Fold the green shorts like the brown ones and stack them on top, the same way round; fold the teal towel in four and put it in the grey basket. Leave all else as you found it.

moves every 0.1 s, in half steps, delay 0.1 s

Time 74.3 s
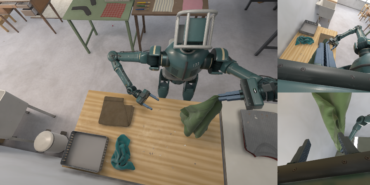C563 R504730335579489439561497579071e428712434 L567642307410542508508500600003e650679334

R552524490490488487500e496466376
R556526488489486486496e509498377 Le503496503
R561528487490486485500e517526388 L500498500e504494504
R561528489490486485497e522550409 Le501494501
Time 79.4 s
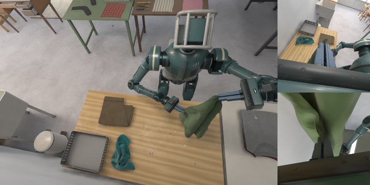C563 R551723318571473435567500574003e459767400 L568642307409542508508500600003e651678335

hold
hold
hold
hold
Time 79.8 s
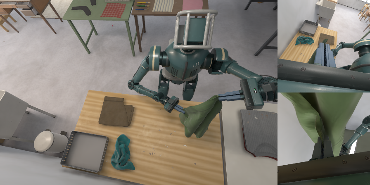C563 R551723318571473435567500574003e460767400 L568642307409542508508500600003e651678335

hold
hold
hold
hold
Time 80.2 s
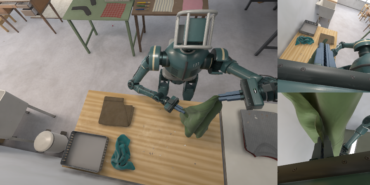C563 R551723318571473435567500574003e460767400 L568642307409542508508500600003e651678335

hold
hold
hold
hold
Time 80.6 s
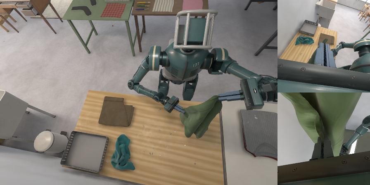C563 R551723318571473435567500574003e460767400 L568642307409542508508500600003e651678335

hold
hold
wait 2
Re496496499
Re490490496
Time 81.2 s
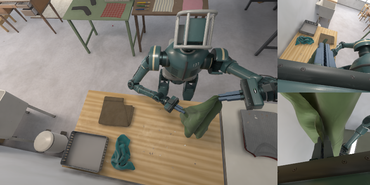C563 R551723318571473435567500574003e459767400 L568642307409542508508500600003e651678335

Re487488493
Re487488493
R499500501e487488493
Re487486493
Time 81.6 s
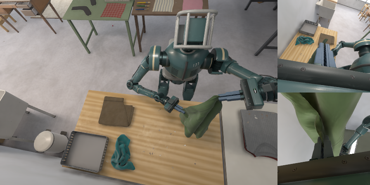C563 R551723318571473435567500574003e457764399 L568642307409542508508500600003e651678335

Re489486492
Re489486492
Re489486492
Re487486490
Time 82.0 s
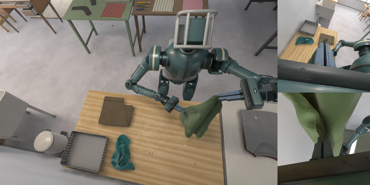C563 R551723318571473435567501574003e455761397 L567642307410542508508500600003e651678335

Re486484489
Re486482489
Re484478487
Re484476485
